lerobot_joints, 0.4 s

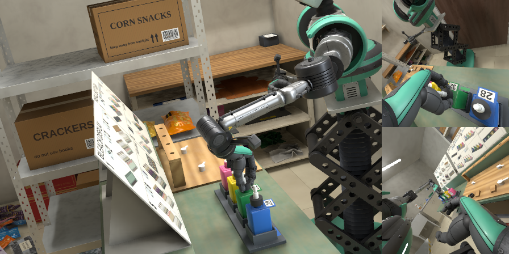R joints -27 12 -2 139 95 -79 14, 197 -6 183, -59 81 -1, 81 59 -1, 51, tips 15 14 124, 24 80 126, 6 80 125, -10 40 66, -21 39 60. L joints 96 79 -101 49 121 -111 -141, 336 604 128, 1 -1 -100, 38 93 0, 23, tips 16 -27 124, 24 -64 125, 7 -67 126, -10 -43 56, -22 -42 51. Torso joints 256. Base. Camera 201 1676 707, 22 -91 -34, -97 -17 -17
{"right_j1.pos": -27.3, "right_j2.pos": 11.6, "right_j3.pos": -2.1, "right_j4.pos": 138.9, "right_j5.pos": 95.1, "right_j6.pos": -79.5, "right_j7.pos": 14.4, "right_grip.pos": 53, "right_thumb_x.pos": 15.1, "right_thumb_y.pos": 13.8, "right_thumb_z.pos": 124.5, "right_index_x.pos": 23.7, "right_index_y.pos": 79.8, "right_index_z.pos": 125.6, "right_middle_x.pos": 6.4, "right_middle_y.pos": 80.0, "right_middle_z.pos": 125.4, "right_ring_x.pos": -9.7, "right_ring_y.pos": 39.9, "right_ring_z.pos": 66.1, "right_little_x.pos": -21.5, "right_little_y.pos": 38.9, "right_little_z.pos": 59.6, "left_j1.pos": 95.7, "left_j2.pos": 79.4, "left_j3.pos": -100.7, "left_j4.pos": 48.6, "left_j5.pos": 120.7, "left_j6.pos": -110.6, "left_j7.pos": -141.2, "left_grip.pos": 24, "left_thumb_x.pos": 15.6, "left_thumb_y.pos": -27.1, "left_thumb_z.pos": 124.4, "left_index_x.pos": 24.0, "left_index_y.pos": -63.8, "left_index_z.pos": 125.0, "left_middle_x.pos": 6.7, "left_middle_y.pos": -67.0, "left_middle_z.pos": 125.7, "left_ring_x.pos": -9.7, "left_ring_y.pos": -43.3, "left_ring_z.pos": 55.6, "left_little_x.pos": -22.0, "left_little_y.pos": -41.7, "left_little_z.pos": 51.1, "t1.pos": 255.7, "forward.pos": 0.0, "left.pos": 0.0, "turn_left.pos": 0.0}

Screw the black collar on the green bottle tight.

{"right_j1.pos": -27.2, "right_j2.pos": 11.6, "right_j3.pos": -2.2, "right_j4.pos": 138.7, "right_j5.pos": 95.1, "right_j6.pos": -79.5, "right_j7.pos": 14.4, "right_grip.pos": 53, "right_thumb_x.pos": 15.4, "right_thumb_y.pos": 13.4, "right_thumb_z.pos": 124.5, "right_index_x.pos": 23.7, "right_index_y.pos": 80.0, "right_index_z.pos": 125.6, "right_middle_x.pos": 5.9, "right_middle_y.pos": 79.4, "right_middle_z.pos": 125.4, "right_ring_x.pos": -9.7, "right_ring_y.pos": 40.0, "right_ring_z.pos": 66.1, "right_little_x.pos": -21.4, "right_little_y.pos": 39.2, "right_little_z.pos": 59.8, "left_j1.pos": 98.1, "left_j2.pos": 78.7, "left_j3.pos": -104.4, "left_j4.pos": 48.1, "left_j5.pos": 121.2, "left_j6.pos": -110.3, "left_j7.pos": -142.1, "left_grip.pos": 9, "left_thumb_x.pos": 16.3, "left_thumb_y.pos": -57.1, "left_thumb_z.pos": 113.3, "left_index_x.pos": 21.8, "left_index_y.pos": -51.4, "left_index_z.pos": 121.0, "left_middle_x.pos": 5.9, "left_middle_y.pos": -50.1, "left_middle_z.pos": 118.6, "left_ring_x.pos": -9.8, "left_ring_y.pos": -43.5, "left_ring_z.pos": 55.4, "left_little_x.pos": -21.4, "left_little_y.pos": -40.9, "left_little_z.pos": 51.3, "t1.pos": 256.1, "forward.pos": 0.0, "left.pos": -0.2, "turn_left.pos": 0.0}
